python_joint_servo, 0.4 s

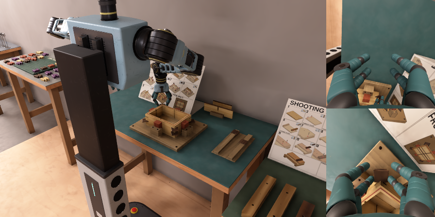R joints 60 -2 -98 68 -116 74 -60, 404 74 81, 0 0 -100, 71 -71 0, 45, tips 19 -31 131, 19 30 131, -19 24 134, -19 -22 133. L joints 50 87 -84 127 66 -65 -120, 317 341 151, 0 0 -100, 96 27 0, 44, tips 19 30 131, 19 -30 131, -19 -30 131, -19 30 131. Torso joints 909. Base. Camera -572 -808 781, 65 58 -49, 65 -76 -4
right.servo_j([1.052, -0.029, -1.704, 1.188, -2.026, 1.289, -1.041])
right.gripper.move(0.045)
right.move_thumb(0.019, -0.031, 0.131)
right.move_index(0.019, 0.030, 0.131)
right.move_middle(-0.019, 0.024, 0.134)
right.move_ring(-0.019, -0.022, 0.133)
left.servo_j([0.871, 1.523, -1.464, 2.208, 1.159, -1.128, -2.088])
left.gripper.move(0.044)
left.move_thumb(0.019, 0.030, 0.131)
left.move_index(0.019, -0.030, 0.131)
left.move_middle(-0.019, -0.030, 0.131)
left.move_ring(-0.019, 0.030, 0.131)
torso.move(0.909)
base.move(0.000, 0.000, 0.000)

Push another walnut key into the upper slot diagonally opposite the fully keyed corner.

right.servo_j([1.051, 0.005, -1.712, 1.246, -2.036, 1.292, -1.014])
right.gripper.move(0.044)
right.move_thumb(0.019, -0.030, 0.131)
right.move_middle(-0.019, 0.015, 0.131)
right.move_ring(-0.019, -0.013, 0.131)
left.move_index(0.019, -0.031, 0.131)
